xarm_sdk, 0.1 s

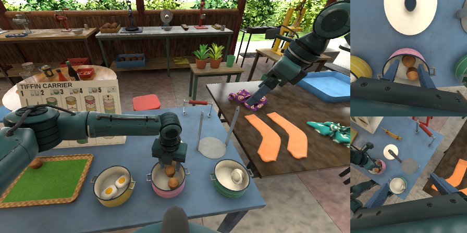R 508 -249 1150, 24 31 -92, 78 -63 -1, 110. L 424 20 883, -1 1 -100, -20 -98 -1, 49. Base. Head 0 40. Camera 114 0 1387, 77 0 -64, 0 -100 0
right.set_servo_cartesian([508.2, -249.5, 1150.1, -179.5, -23.0, 50.8])
right.set_gripper_position(850)
left.set_servo_cartesian([424.3, 19.6, 882.6, -179.3, 0.6, -11.6])
left.set_gripper_position(377)
base.move(0.0, 0.0, 0.0)
head.move(0.1, 40.0)

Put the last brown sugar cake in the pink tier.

right.set_servo_cartesian([508.2, -249.6, 1149.7, -179.5, -23.0, 50.8])
left.set_servo_cartesian([425.9, 37.2, 917.2, -179.3, 0.9, -12.6])
left.set_gripper_position(470)
base.move(0.1, 0.1, 0.0)
head.move(0.2, 40.0)
